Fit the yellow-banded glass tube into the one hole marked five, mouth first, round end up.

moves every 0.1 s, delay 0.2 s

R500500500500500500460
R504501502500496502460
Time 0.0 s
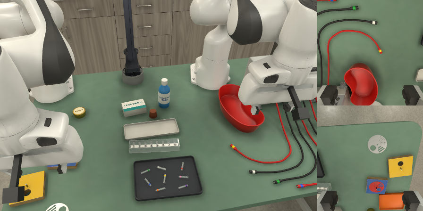C542 R438616327500600500401500488080e398513427 L579614374500600500401500488080e565504476

R511502506500490504460 L500500500
R521503512500483507460
R528505516500477510460
R532507518500473512473
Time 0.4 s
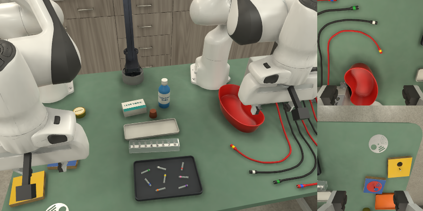C542 R442617329496600500403496477050e399514427 L579614374500600500401500488080e565504476

R533508518500472512500
R533508517500472511500
R532510517500472511500
R531511517500472512500
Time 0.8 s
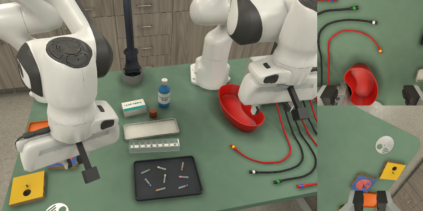C542 R456620336479598495422481440016e404515426 L579614374500600500401500488080e565504476

R531512517500473512500
R531511516499473511500
R530513516499472511500
R529514515500472512500
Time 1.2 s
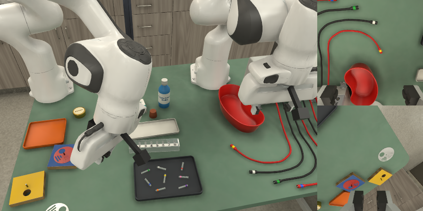C542 R470624343467593484459470414016e411518425 L579614374500600500401500488080e565504476

R528514515500473512500
R527514514500473511500
R526516514500472511500
R525517513499472511500
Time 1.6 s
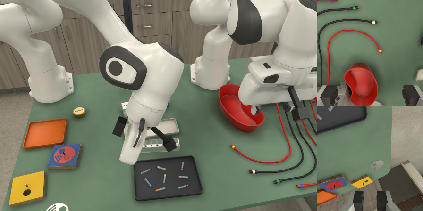C542 R482630349461586468504467406016e419522424 L579614374500600500401500488080e565504476

R525516512499472511500
R523516511500473511500
R521517510500473512500
R519518509500472511500
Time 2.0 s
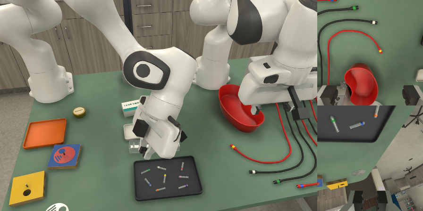C542 R494637355464580451549472417016e425526424 L579614374500600500401500488080e565504476

R518518509500472511500
R516518508499473511500
R515518508499472511500
R512517506500475510500
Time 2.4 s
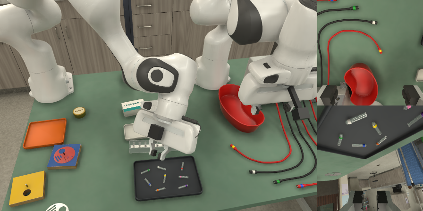C542 R502645359474574438583484446016e431530424 L579614374500600500401500488080e565504476

R508514503500480508500
R505510502500486505500
R503506501500491503500
R502503501500495502500
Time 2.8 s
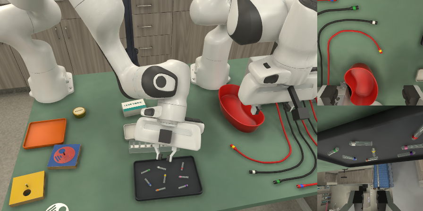C542 R507652361486571431598498478016e434534423 L579614374500600500401500488080e565504476

hold
hold
R500501499
R500506495
R500512491
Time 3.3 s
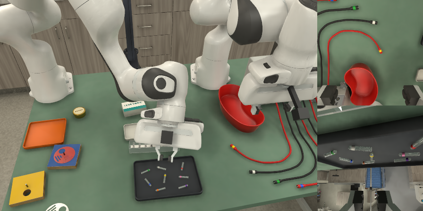C542 R508653361489571430599500485016e434534422 L579614374500600500401500488080e565504476

R499517490
R500520493500499500500
R500519496
R500515498
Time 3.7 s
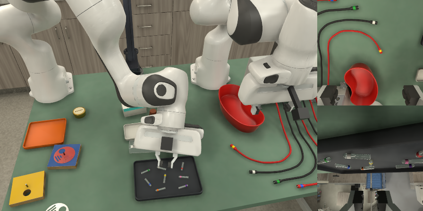C542 R508658358489571430599500484016e436538420 L579614374500600500401500488080e565504476

R501510499
R500508499
R500504499
R499503500
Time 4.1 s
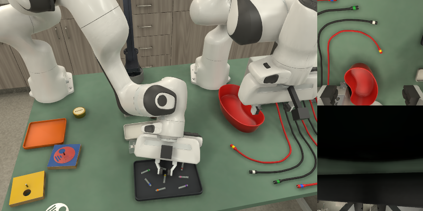C542 R507665357489571430599500485016e438543418 L579614374500600500401500488080e565504476

hold
hold
hold
R500500500500500500493
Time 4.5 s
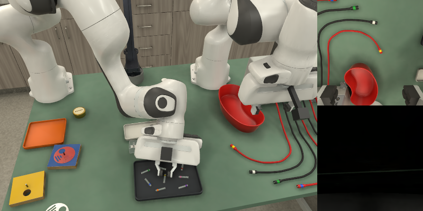C542 R507666357489571430599500485016e439544418 L579614374500600500401500488080e565504476

hold
hold
R500500500500500500496
R500500500500500500497
hold
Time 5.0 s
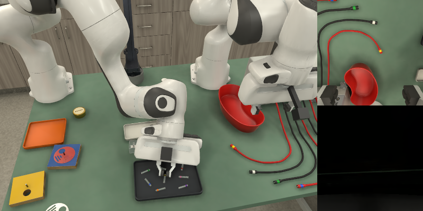C542 R507666357489571430599500485005e439544418 L579614374500600500401500488080e565504476

hold
R500500500500500500497
hold
hold
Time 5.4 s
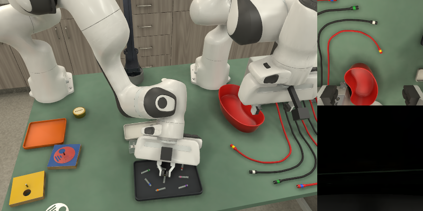C542 R507666357489571430599500485005e439544418 L579614374500600500401500488080e565504476

R500493501501501499500
R500486502502502497500
R499478505506505493500
R497476508510509490500
R497477512515513486500
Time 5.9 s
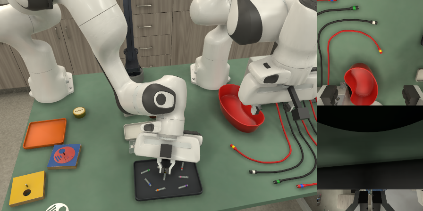C542 R507662358490573432599497483005e437541418 L579614374500600500401500488080e565504476

R496482515518516483500
R496486515518516481500
R497489515518516481500
R496492515519516481500
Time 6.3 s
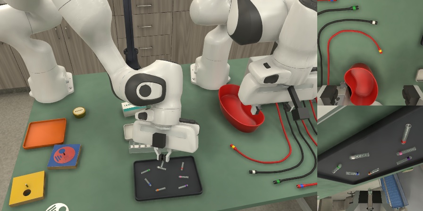C542 R506653363497587450590481461005e428532418 L579614374500600500401500488080e565504476

R496494516519516481500
R496496516519516481500
R497497516519516481500
R497498515518516480500
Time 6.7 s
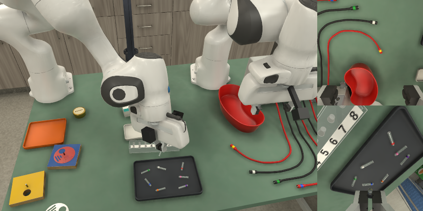C542 R504649370514595474570471434005e419527416 L579614374500600500401500488080e565504476

R497499516518516480500
R496501516519516481500
R496503516519516481500
R497505517518516480500
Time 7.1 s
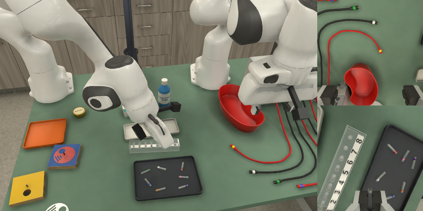C542 R503648377538592492542475413005e410527411 L579614374500600500401500488080e565504476

R497506517518516480500
R497509515516514483500
R497512512512510487500
R498513509507506492500
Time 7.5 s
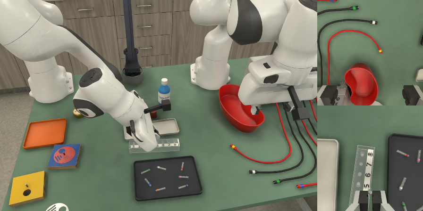C542 R501650384562578503514492401005e400536400 L579614374500600500401500488080e565504476

R499513506503503496500
R500510504
R500506501
R500503500
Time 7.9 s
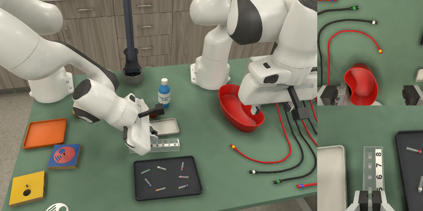C542 R501656388570571504506500400005e397545393 L579614374500600500401500488080e565504476

hold
R500501500
hold
hold
hold
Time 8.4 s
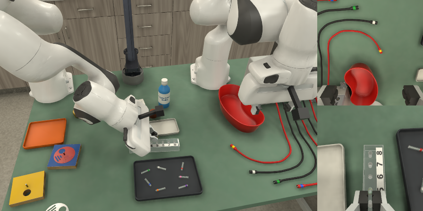C542 R501657388570571504506500400005e398546393 L579614374500600500401500488080e565504476

R500500500500500499500
R499501500500500498500
R499502500
R500502500
R501502500
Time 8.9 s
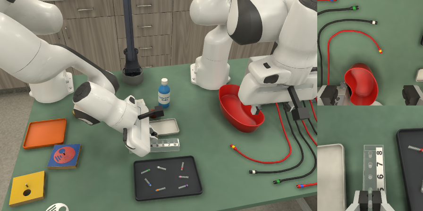C542 R501657388571570504506499400005e398547392 L579614374500600500401500488080e565504476

R500502500
R500502500
R500503500
hold
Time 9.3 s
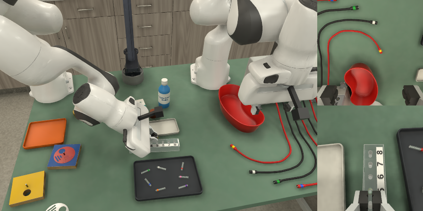C542 R501658388572570504506499400005e398548391 L579614374500600500401500488080e565504476

hold
R500500500
R500497500
R500496500
hold
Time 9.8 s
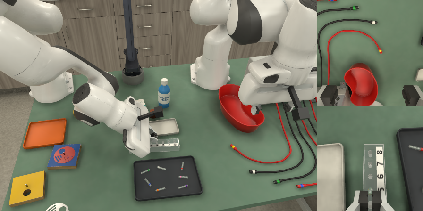C542 R501658388572570504506500400005e398548391 L579614374500600500401500488080e565504476

hold
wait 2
R500500500501500501500
R500501499502500502500
R500502499
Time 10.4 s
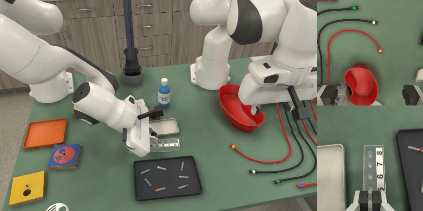C542 R501657388571570504506499400005e398547392 L579614374500600500401500488080e565504476

hold
R500502500
R500502500
R500502500
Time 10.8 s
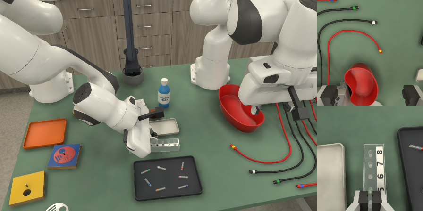C542 R501657388570571505506501400005e397548392 L579614374500600500401500488080e565504476

R500502500
R500502500
hold
hold
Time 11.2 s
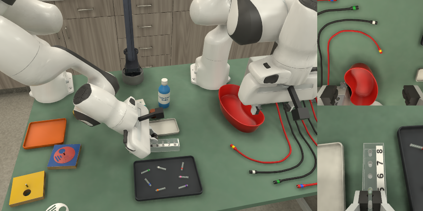C542 R501658388570571505506501400005e397548391 L579614374500600500401500488080e565504476

hold
R500502500
R500504500
R500504500
R500503500
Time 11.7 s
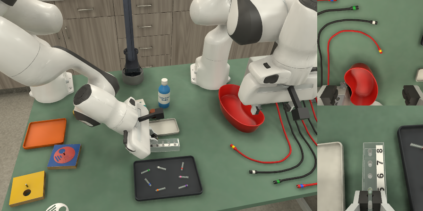C542 R501659388570571505506501400005e398549391 L579614374500600500401500488080e565504476

R500502500
R500502500
hold
hold
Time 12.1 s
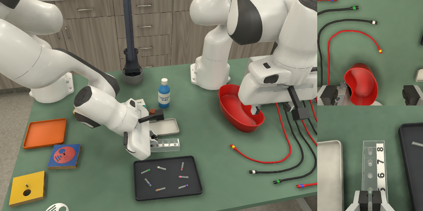C542 R501660388570571505506501400005e398550391 L579614374500600500401500488080e565504476

hold
R500500500500500500513
hold
hold
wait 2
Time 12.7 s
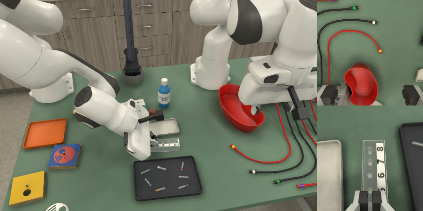C542 R501661388570571505506501400005e398550391 L579614374500600500401500488080e565504476

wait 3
R500493500
R499483500
R497470499
R495461499
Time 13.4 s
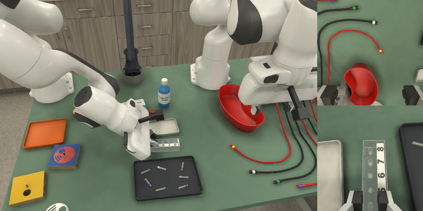C542 R501660388570571505506501400018e398549391 L579614374500600500401500488080e565504476

R493457499
R491459500
R491467499
R493476499
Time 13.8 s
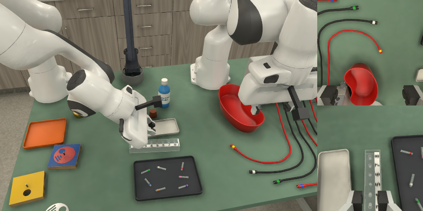C542 R499644387570571505505501400018e389538397 L579614374500600500401500488080e565504476

R497487500
R499496500
hold
hold
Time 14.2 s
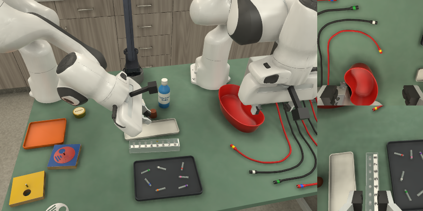C542 R496633387570571505505501400018e380533401 L579614374500600500401500488080e565504476

hold
hold
hold
hold
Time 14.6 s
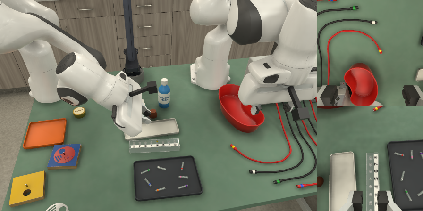C542 R496633387570571505506501400018e379533401 L579614374500600500401500488080e565504476

hold
hold
hold
hold
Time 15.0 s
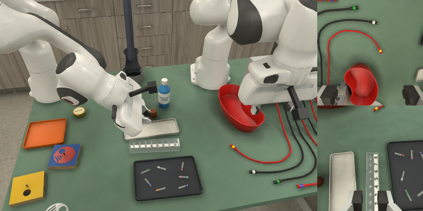C542 R496633387570571505506501400018e379533401 L579614374500600500401500488080e565504476

hold
hold
hold
hold
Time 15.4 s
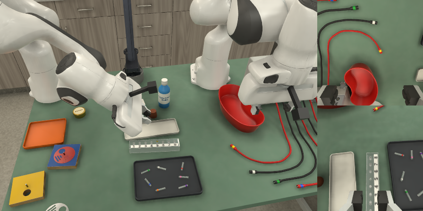C542 R496633387570571505506501400018e379533401 L579614374500600500401500488080e565504476

done
